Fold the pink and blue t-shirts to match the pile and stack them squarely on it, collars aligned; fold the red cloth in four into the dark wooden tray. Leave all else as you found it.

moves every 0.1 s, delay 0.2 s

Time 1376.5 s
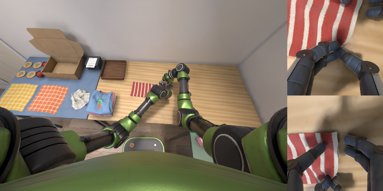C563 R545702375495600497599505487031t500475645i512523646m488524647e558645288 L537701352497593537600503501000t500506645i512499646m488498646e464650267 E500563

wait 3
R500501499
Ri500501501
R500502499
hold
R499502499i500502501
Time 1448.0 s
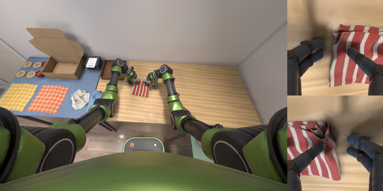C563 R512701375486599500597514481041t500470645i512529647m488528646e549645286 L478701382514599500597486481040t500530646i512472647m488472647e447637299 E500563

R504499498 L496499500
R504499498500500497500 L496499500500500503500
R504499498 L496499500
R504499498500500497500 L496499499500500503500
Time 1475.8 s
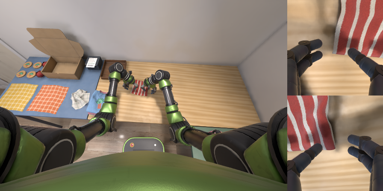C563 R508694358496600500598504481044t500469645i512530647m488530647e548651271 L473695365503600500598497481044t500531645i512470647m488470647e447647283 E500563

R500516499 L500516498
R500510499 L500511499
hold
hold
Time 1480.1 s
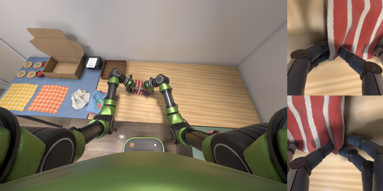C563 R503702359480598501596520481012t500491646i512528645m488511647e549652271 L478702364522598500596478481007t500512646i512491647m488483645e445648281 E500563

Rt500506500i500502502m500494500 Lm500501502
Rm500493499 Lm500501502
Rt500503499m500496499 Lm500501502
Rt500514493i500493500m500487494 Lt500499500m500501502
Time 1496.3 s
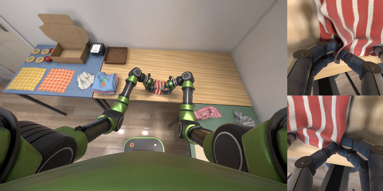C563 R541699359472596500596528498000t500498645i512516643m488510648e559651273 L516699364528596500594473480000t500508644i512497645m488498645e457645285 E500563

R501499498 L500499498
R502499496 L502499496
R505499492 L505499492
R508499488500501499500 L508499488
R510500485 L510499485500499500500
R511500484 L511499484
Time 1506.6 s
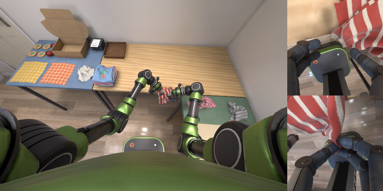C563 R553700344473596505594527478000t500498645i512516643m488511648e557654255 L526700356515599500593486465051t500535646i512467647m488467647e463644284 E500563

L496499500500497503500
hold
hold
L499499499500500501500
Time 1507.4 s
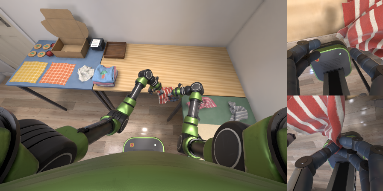C563 R553700344473596505594527478000t500498645i512516643m488511648e557654255 L524699356510599501595490469051t500535646i512467647m488467647e463644284 E500563

hold
hold
hold
hold
hold
hold
hold
hold
hold
hold
hold
hold
hold
L499499499
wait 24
Ri500490496
hold
hold
hold
hold
hold
hold
hold
hold
hold
hold
L499499499
L495497498
R499498499499500500500 L490494498500499500500
R499496500499499499500 L483490498500498500500
R499493501498499499500 L478487498499497501500
R498490502498498498500 L475485499499497501500
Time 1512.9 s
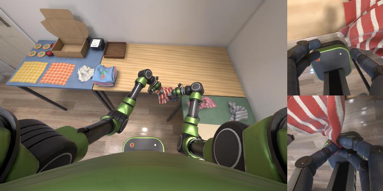C563 R553700344473596505594527478000t500498645i512515643m488511648e557654255 L523699356510599501595490469051t500535646i512467647m488467647e462645283 E500563

R498488503498498498500 L474484500499497501500
R497487503498499498500 L475484501500497501500
R497486503498499498500 L476483502500497501500
R496482503499500497500 L477482504501497501500
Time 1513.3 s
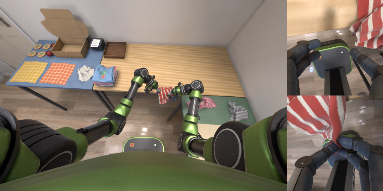C563 R553698345475597502594525479000t500498645i512515643m488511648e558654258 L516695356509600500596491472051t500535646i512467647m488467647e459646281 E500563

R496479504500501497500 L477482506501497500500
R495475506501501496500 L477481509502496500500
R495473506501501496500 L477481510502496500500
R494471507501501496500 L477481512503496500500
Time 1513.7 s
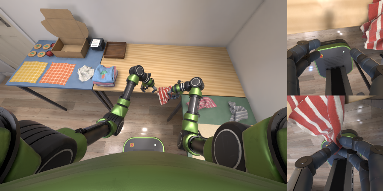C563 R552693346478597501595522479000t500498645i512515643m488511648e558654260 L508689357509600501597492475051t500535646i512467647m488467647e457647281 E500563

R494470507501502496500 L478481513503497500500
R493470509501502496500 L479482514503497500500
R493471509502502496500 L481483514503497500500
R492472510502501496500 L482485513502497500500
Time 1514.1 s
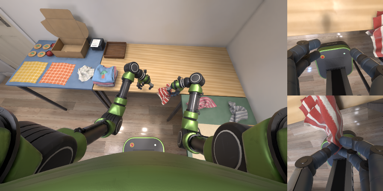C563 R551684349482598502596518478000t500498645i512515643m488511648e558653262 L501683361509600504597492479051t500535646i512467647m488467647e455647281 E500563

R492473511501500496500 L483486512502497500500
R492474513501499497500 L484486512502497500500
R491474514501499497500 L485486512502497500500
R491475516501499497500 L485487512502497500500
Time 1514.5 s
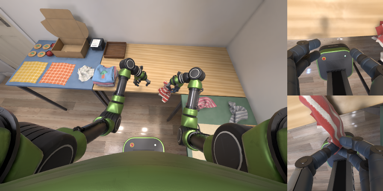C563 R549675352487599504596514476000t500499645i512515643m488511648e558652266 L495678366509599507598492482051t500535646i512467647m488467647e453646284 E500563

R491475517501499497500 L485488512502497500500
R490476518501499497500 L486489511502497500500
R490477518502499497500 L486489512502497500500
R489478519502499496500 L487489512502497500500
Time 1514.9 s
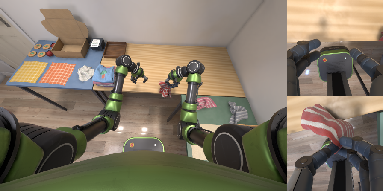C563 R546667357490599505597511478000t500499645i512515643m488511648e558651273 L491674370509599509599493485051t500535646i512467647m488467647e452645286 E500563

R489479520 L488489513502498500500
R488481521501499497500 L489490513502498500500
R488484521501499497500 L489491513502498500500
R489485522501498496500 L489492514502498499500
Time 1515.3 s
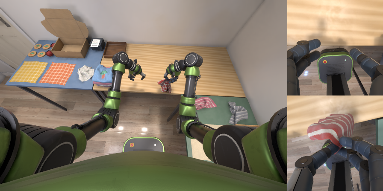C563 R543660364494600506597507479000t500499645i512515643m488511648e557648281 L487671374509599512599493488051t500535646i512467647m488467647e451644288 E500563

R489486522500497496500 L490492514502498499500
R488487522500496496500 L490492514
R488488522499496497500 L490492514501498500500
R487489523499496497500m500469484 L491493515501498500500
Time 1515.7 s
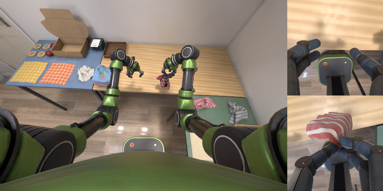C563 R540655371497600507598504481000t500499645i512515643m488511648e556644289 L483668379509599514599492490051t500535646i512467647m488467647e450642291 E500563

R488489524499496497500 L491493515501498500500
R487490525500496496500 L492494515501498500500
R487491526500496496500 L492493515
R486492527499496496500 L492495515501498500500
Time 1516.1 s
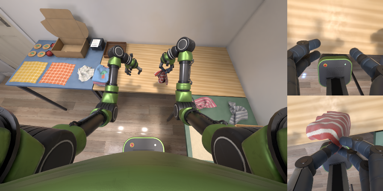C563 R536652378501600505599500485000t500499645i512515643m488511648e554639298 L480666384509598515599492492051t500535646i512467647m488467647e449640295 E500563

R487493526499496497500 L493495515
R489494523499496497500 L494496514
R491496518500497498500 L496497511501499500500
hold
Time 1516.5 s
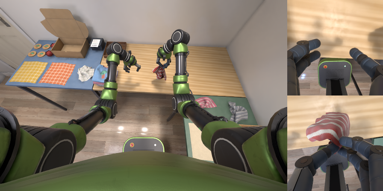C563 R532650387505600504599496490000t500499645i512515643m488511648e551632306 L478665389509598516600492494051t500535646i512467647m488467647e448638299 E500563

R497498504 L499498502
R499499500
hold
hold
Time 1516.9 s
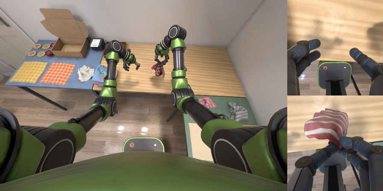C563 R529649392507600504600494493000t500499645i512515643m488511648e549629310 L477664392509598516600492495051t500535646i512467647m488467647e448636301 E500563

hold
hold
hold
hold
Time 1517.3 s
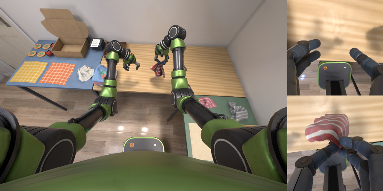C563 R529649392507600504600494493000t500499645i512515643m488511648e549629310 L477664392509598517600492495051t500535646i512467647m488467647e448636301 E500563

hold
hold
hold
hold
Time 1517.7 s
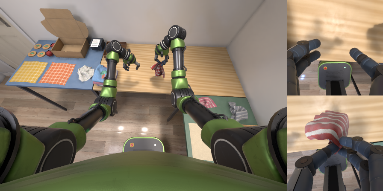C563 R529649392507600504600494492000t500499645i512515643m488511648e549629310 L477664392509598517600492495051t500535646i512467647m488467647e448636301 E500563

hold
hold
hold
hold
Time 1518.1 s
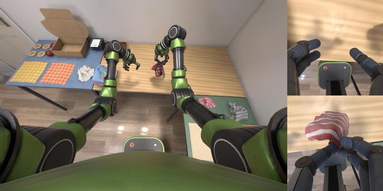C563 R529649392507600504600494492000t500499645i512515643m488511648e549629310 L477664392509598517600492495051t500535646i512467647m488467647e448636301 E500563

hold
hold
hold
hold
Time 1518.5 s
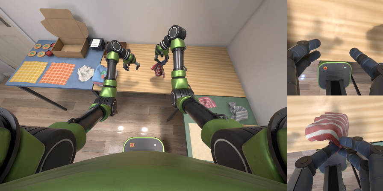C563 R529649392507600504600494492000t500499645i512515643m488511648e549629310 L477664392509598517600492495051t500535646i512467647m488467647e448636301 E500563

hold
hold
hold
hold
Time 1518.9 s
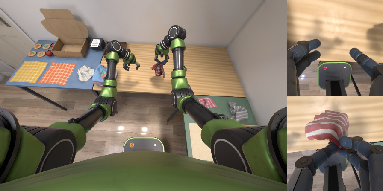C563 R529649392507600504600494492000t500499645i512515643m488511648e549629310 L477664392509598517600492495051t500535646i512467647m488467647e448636301 E500563

hold
hold
hold
hold
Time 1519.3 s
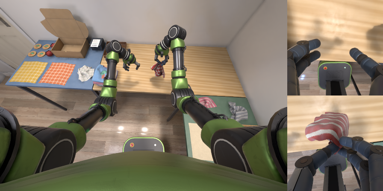C563 R529649392507600504600494492000t500499645i512515643m488511648e549629310 L477664392509598517600492495051t500535646i512467647m488467647e448636301 E500563

hold
hold
hold
hold
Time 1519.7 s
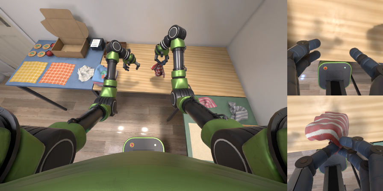C563 R529649392507600504600494492000t500499645i512515643m488511648e549629310 L477664392509598517600492495051t500535646i512467647m488467647e448636301 E500563

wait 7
L502500495503500500500t500507500i500493500m500493500
L505501490506500501500t500516500i500484500m500485500
L510503483511501501500t500521500i500479500m500479500
L515503478514502502500
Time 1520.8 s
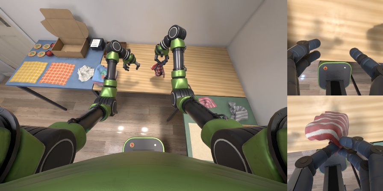C563 R529649392507600504600494492000t500499645i512515643m488511648e549629310 L477664392509598517600492495052t500535646i512466647m488466647e448636300 E500563

L518504476516502502500
L519504476517502503500
L520504477517502503500
L520504478518502503500i500499500
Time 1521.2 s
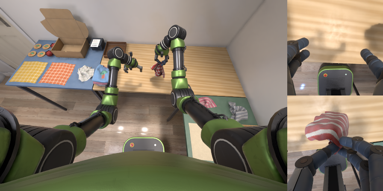C563 R529649392507600504600494492000t500499645i512515643m488511648e549629310 L481665387507595530600495493092t500555646i512446647m488446647e449643290 E500563

L521504479517502501500
L522504480517503500500
L523503481517504498500
L524504482517504497500
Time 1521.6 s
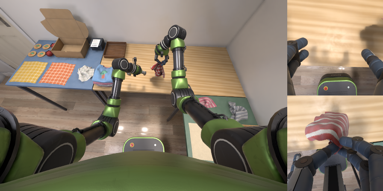C563 R529649392507600504600494492000t500499645i512515643m488511648e549629310 L487667380505588548599500490094t500556646i512445647m488445647e451649276 E500563

L525504483517505497500
L526504484517505497500
L527504486517505497500
L528504487517505496500
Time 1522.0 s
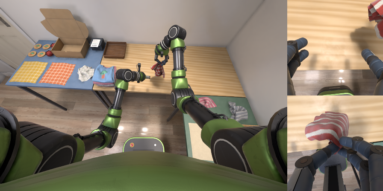C563 R529649392507600504600494492000t500499645i512515643m488511648e549629310 L495668375509577563599500486094t500556646i512445647m488445647e450653264 E500563

L529504489517505496500
L530504491517505496500
L531503494517505496500
L533504496516505496500
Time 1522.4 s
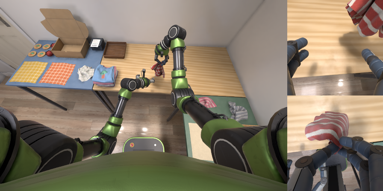C563 R529649392507600504600494492000t500499645i512515643m488511648e549629310 L504669372515564575598500480094t500556646i512445647m488445647e448654255 E500563

L535503498515506496500
L536504499514506496500
L532503500512506497500
L526502501510504497500
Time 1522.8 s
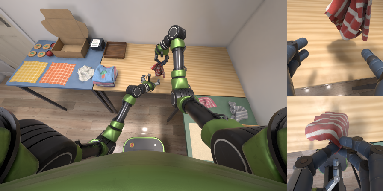C563 R529649392507600504600494492000t500499645i512515643m488511648e549629311 L515670371522549584597500475094t500556646i512445647m488445647e447655251 E500563

L516501500
L508500500
hold
L500499499501501500500
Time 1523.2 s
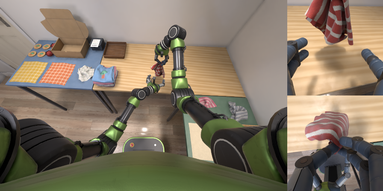C563 R529649392506600504600494492000t500499645i512515643m488511648e549629310 L524670371528538588595500470094t500556646i512445647m488445647e448654253 E500563

hold
hold
hold
hold
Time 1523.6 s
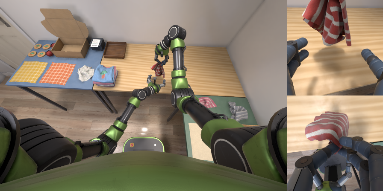C563 R529649392506600504600494492000t500499645i512515643m488511648e549629310 L525670372528537589595500469094t500556646i512445647m488445647e448654253 E500563

hold
L502501502500498500500
L505502504501496500500
L508504509502494499500
L509506513503492499500
L510507515503491499500
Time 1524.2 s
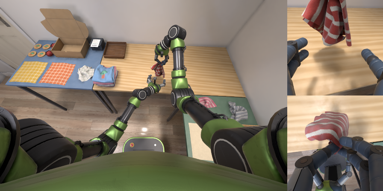C563 R529649392507600504600494492000t500499645i512515643m488511648e549629311 L525671372527537589596500471094t500556646i512445647m488445647e449654253 E500563

L509506517503490499500
L508506517502491500500
L506505518502492500500
L505504518502493500500
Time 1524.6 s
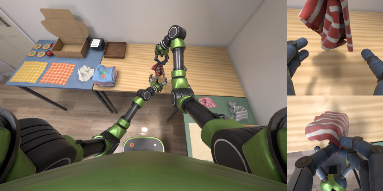C563 R529649392507600504600494492000t500499645i512515643m488511648e549629310 L528673377519534592598500480094t500556646i512445647m488445647e452654257 E500563

L503503519502494499500
L502502516501495500500
L501501513501496500500
hold
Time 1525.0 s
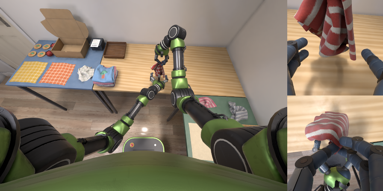C563 R529649392506600504600494492000t500499645i512515643m488511648e549629310 L529675383511532594599500488094t500556646i512445647m488445647e456652262 E500563

L500500503
hold
hold
hold
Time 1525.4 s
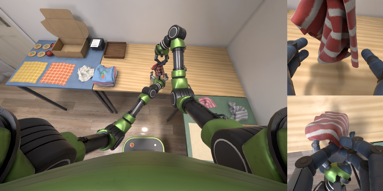C563 R529649392506600504600494492000t500499645i512515643m488511648e549629310 L530675387508531595600500492094t500556646i512445647m488445647e458652265 E500563

L500499499
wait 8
Lt500496500i500504500m500504500
hold
Lt500496500i500504500
Lt500496500i500504500m500504500
Lt500496500i500504500m500504500
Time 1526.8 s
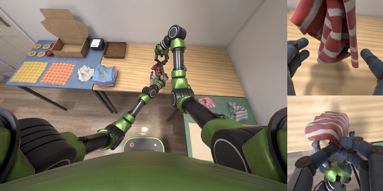C563 R529649392506600504600494492000t500499645i512515643m488511648e549629310 L530675387508531595600500492089t500554646i512447647m488447647e458652265 E500563

Lt500496500i500504500m500504500
Lt500496500i500504500m500504500
Lt500496500i500505500m500504500
Lt500496500i500505500m500504500
Lt500496500i500505500m500504500
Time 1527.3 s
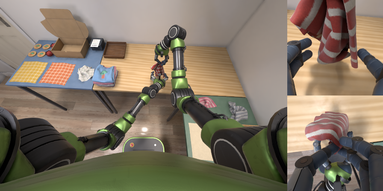C563 R529649392506600504600494492000t500499645i512515643m488511648e549629310 L530675387508531595600500492079t500548646i512452647m488452647e458652265 E500563

Lt500495500i500505500m500505500
Lt500495500i500505500m500505500
Lt500495500i500505500m500505500
Lt500495500i500505500m500505500
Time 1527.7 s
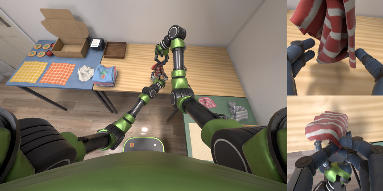C563 R529649392506600504600494492000t500499645i512515643m488511648e549629310 L530675387508531595600500492069t500544646i512458647m488457647e458652265 E500563

Lt500495500i500505500m500505500
Lt500495500i500505500m500505500
Lt500495500i500505500m500505500
Lt500495500i500505500m500505500
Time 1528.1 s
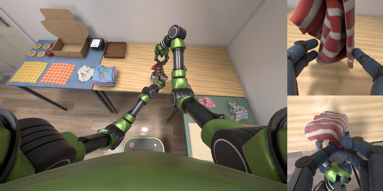C563 R529649392506600504600494492000t500499645i512515643m488511648e549629310 L530675387508531595600500492057t500538646i512464647m488463647e458652265 E500563

Lt500495500i500505500m500505500
Lt500494500i500506500m500506500
Lt500494500i500506500m500506500
Lt500494500i500506500m500506500
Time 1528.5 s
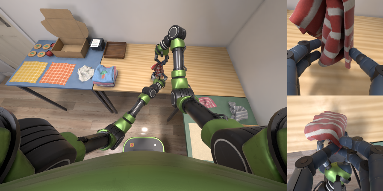C563 R529649392506600504600494492000t500499645i512515643m488511648e549629310 L530675387508531595600500492046t500532646i512469647m488468647e458652265 E500563

Lt500494500i500506500m500506500
Lt500494500i500506500m500506500
Lt500494500i500506500m500506500
Lt500494500i500506500m500506500
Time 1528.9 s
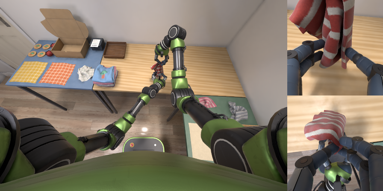C563 R529649392506600504600494492000t500499645i512515643m488511648e549629310 L530675387508531595600500492032t500525646i512476647m488475647e458652265 E500563

Lt500494500i500506500m500506500
Lt500494500i500506500m500506500
Lt500494500i500506500m500506500
Lt500494500i500506500m500506500
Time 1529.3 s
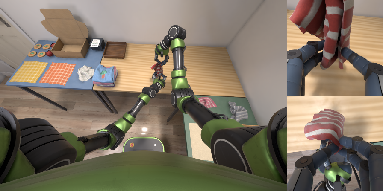C563 R529649392506600504600494492000t500499645i512515643m488511648e549629310 L530675387508531595600500492019t500518646i512483647m488482647e458652265 E500563

Lt500494500i500506500m500506500
Lt500494500i500506500m500506500
Lt500494499i500506499m500506499
Lt500494499i500506499m500507499
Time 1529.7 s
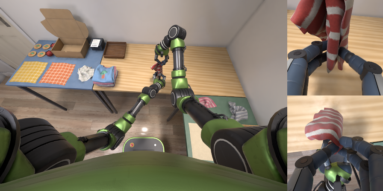C563 R529649392506600504600494492000t500499645i512515643m488511648e549629310 L530675387508531595600500492005t500511646i512489647m488488647e458652265 E500563

Lt500495499i500507499m500507499
Lt500498499m500507499
Li500508499m500503499
Lt500488495i500508496m500509496
